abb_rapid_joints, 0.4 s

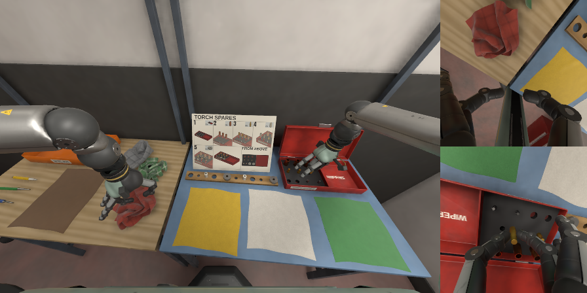R joints 99 57 -113 78 -75 12 8, 554 -446 99, -1 7 -100, -23 97 7, 8, tips 0 -14 145, 23 78 145, 0 11 147, -23 79 145. L joints 131 59 -127 140 -74 12 -77, 362 273 194, 0 1 -100, 44 -90 -1, 28, tips 0 24 129, 23 -102 129, 0 -22 131, -23 -103 129. Torso joints 792. Base. Head 0 45. Camera 136 -1 671, 70 0 -71, 0 -100 0
T_ROB_R: MoveAbsJ [98.6,57.5,-113.0,78.5,-74.6,11.7,7.9], vmax, fine, tool0;
T_ROB_R: g_MoveTo 7.7;
T_ROB_R: Set_thumb [0.0,-14.0,145.0];
T_ROB_R: Set_index [23.0,77.9,145.3];
T_ROB_R: Set_middle [0.0,11.4,146.9];
T_ROB_R: Set_ring [-23.0,79.1,144.8];
T_ROB_L: MoveAbsJ [130.8,58.5,-127.3,140.5,-74.3,11.6,-77.1], vmax, fine, tool0;
T_ROB_L: g_MoveTo 28.2;
T_ROB_L: Set_thumb [0.0,24.0,128.7];
T_ROB_L: Set_index [23.0,-102.3,129.4];
T_ROB_L: Set_middle [0.0,-21.9,131.0];
T_ROB_L: Set_ring [-23.0,-102.7,129.0];
Set_torso [791.7];
Set_base [0.0,0.0,0.0];
Set_head [0.0,45.0];

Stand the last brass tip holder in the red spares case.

T_ROB_R: MoveAbsJ [97.8,54.4,-114.8,71.3,-73.5,14.3,-3.4], vmax, fine, tool0;
T_ROB_R: g_MoveTo 0.0;
T_ROB_R: Set_thumb [0.0,-7.2,142.6];
T_ROB_R: Set_index [23.0,78.4,145.2];
T_ROB_R: Set_middle [0.0,1.4,142.8];
T_ROB_R: Set_ring [-23.0,78.5,144.7];
T_ROB_L: Set_thumb [0.0,24.6,129.5];
T_ROB_L: Set_index [23.0,-102.2,129.5];
T_ROB_L: Set_middle [0.0,-21.8,131.0];
T_ROB_L: Set_ring [-23.0,-103.0,129.4];
